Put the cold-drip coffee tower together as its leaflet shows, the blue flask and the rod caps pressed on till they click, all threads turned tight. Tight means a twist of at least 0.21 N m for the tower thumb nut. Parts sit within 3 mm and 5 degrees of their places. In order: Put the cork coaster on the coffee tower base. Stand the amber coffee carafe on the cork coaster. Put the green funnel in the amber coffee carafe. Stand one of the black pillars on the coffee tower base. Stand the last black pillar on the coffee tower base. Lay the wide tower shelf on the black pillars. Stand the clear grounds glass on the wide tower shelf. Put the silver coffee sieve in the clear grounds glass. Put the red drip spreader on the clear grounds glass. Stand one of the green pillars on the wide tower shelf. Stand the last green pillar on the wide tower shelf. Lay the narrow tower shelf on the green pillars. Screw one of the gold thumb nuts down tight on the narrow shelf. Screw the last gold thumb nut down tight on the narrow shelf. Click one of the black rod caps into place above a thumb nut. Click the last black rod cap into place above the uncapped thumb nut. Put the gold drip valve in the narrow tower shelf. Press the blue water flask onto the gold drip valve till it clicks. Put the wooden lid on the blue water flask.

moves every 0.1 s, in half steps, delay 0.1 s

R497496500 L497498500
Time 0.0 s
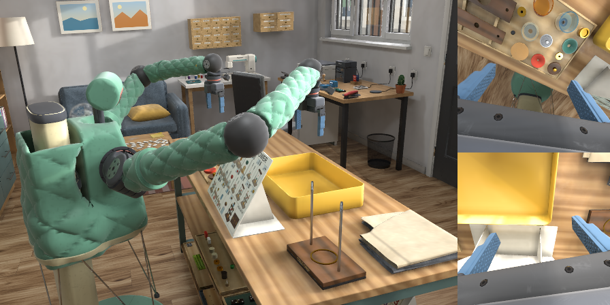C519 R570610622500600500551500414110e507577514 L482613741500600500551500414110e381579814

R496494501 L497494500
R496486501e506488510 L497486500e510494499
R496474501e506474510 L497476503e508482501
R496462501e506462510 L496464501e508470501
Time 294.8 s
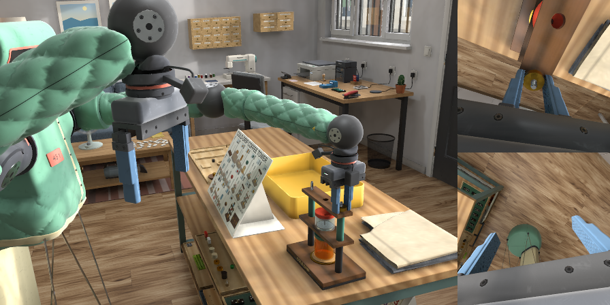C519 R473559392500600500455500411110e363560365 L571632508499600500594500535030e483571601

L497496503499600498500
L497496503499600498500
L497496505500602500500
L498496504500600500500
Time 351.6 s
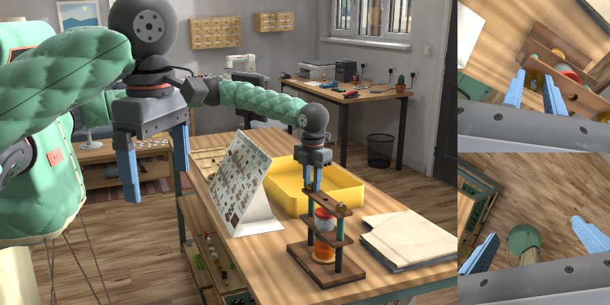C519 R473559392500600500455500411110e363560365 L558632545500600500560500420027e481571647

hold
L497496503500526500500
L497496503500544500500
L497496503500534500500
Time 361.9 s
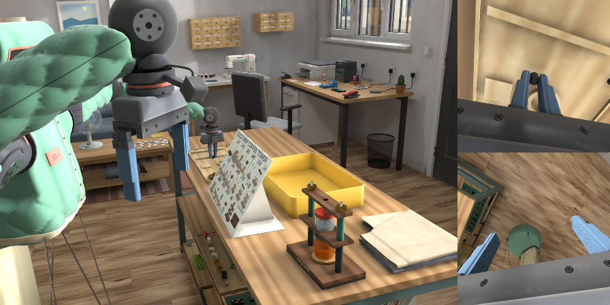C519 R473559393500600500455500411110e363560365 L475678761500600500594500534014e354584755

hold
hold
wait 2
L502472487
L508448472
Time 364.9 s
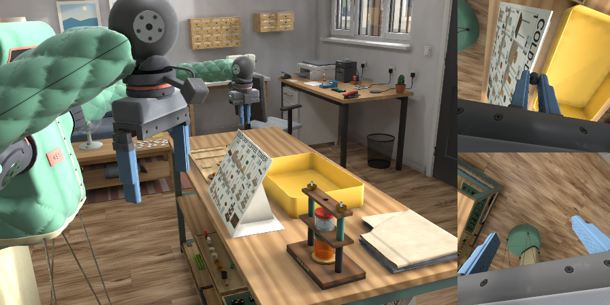C519 R473559392500600500455500411110e363560365 L516609654500600501594500534014e421570733

L537498401
L537498398
L537498401
L537498401e578492428
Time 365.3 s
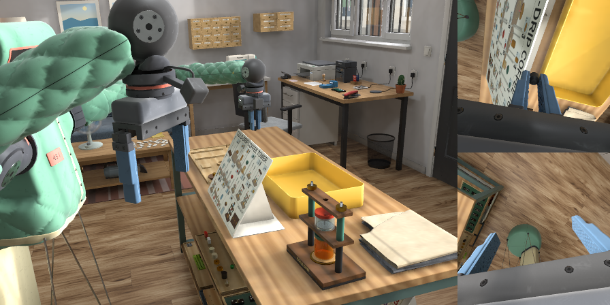C519 R473559392500600500455500411110e363560365 L524609631500600501594500534014e439569720

L537498401e579486420
L535496399
L535496399
L537496398
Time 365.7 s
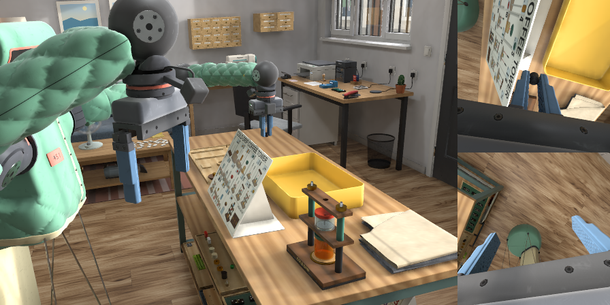C519 R473559392500600500455500411110e363560365 L533609609500600501594500534014e454566704

L538498402
L537498401
L537498398e561496399
L535498402e555496398
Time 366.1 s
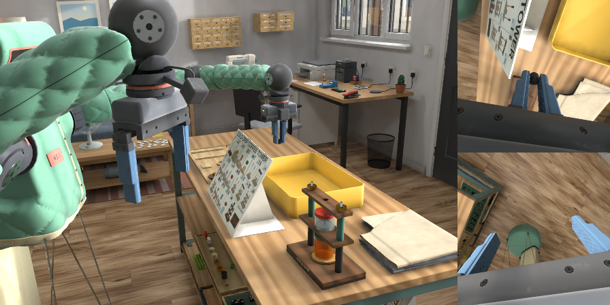C519 R473559392500600500455500411110e363560365 L541609587500600501594500534014e466565685

L535502399e554504391
L537506398e550504386
L538510400
L538510402
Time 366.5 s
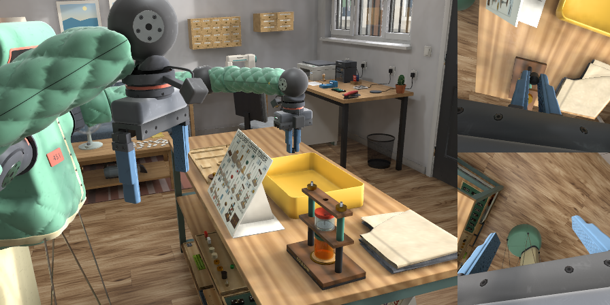C519 R473559392500600500455500411110e363560365 L550610564500600501594500534014e476564664

L537512398
L535510402
L535512402
L537512401
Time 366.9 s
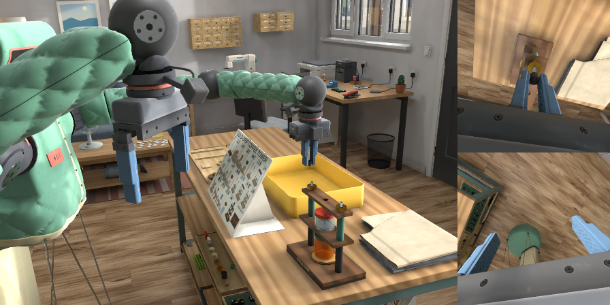C519 R473559392500600500455500411110e363560365 L558613542500600501594500534014e482566640

L537510401
L535510405
L530512412
L526512426
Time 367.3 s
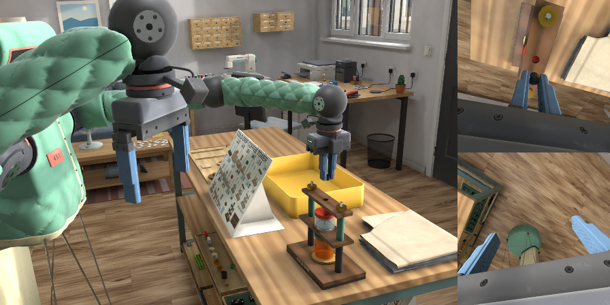C519 R473559392500600500455500411110e363560365 L567617520499600500594500534014e484568614

L520514446
L513516468
L506516485
L504512492
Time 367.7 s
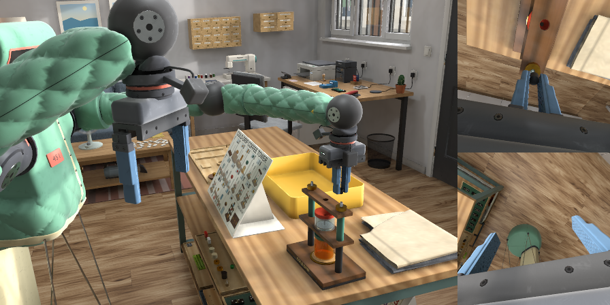C519 R473559392500600500455500411110e363560365 L571620509500600501594500534014e483570602

L500504497
hold
hold
hold
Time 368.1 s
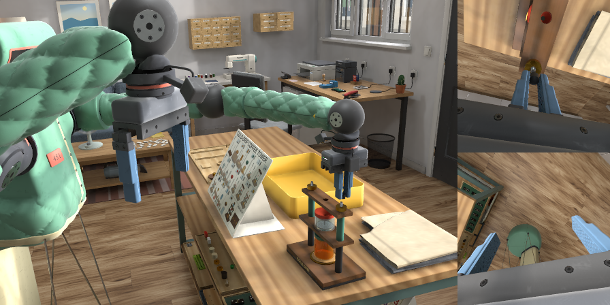C519 R473559392500600500455500411110e363560365 L572622508500600500594500534014e483571601

hold
hold
L497498505
L495498507
L495496507
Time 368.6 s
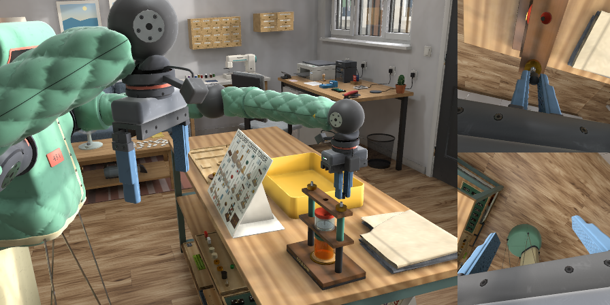C519 R473559392500600500455500411110e363560365 L571622508500600500594500534014e483571601

hold
hold
hold
L494502502
L494508502
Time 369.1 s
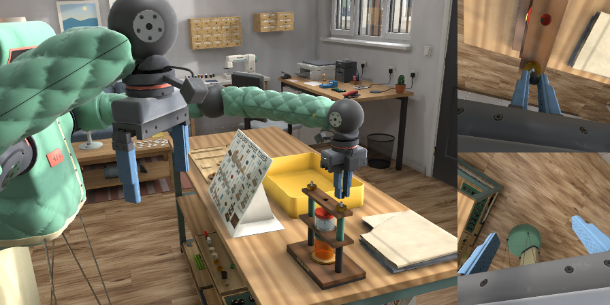C519 R473559392500600500455500411110e363560365 L571622509500600500594500534014e483571602

L494514502
L496514501
L497512503
L497508503
